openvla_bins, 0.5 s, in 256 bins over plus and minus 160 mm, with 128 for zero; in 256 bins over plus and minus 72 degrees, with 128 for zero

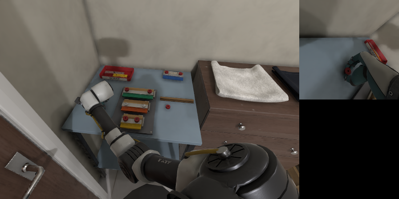R -261 40 787, -2 70 72, -48 -63 61, 17, tips 15 30 124, 24 62 126, 6 62 125, -10 40 63, -21 39 56. Base. Head -39 44. Camera 611, 2 -70 -72

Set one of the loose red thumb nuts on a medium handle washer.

129 116 116 128 128 128 6 128 128 128 128 128 128 128 128 128 128 129 124 127 128 126 128 128 128 128 128
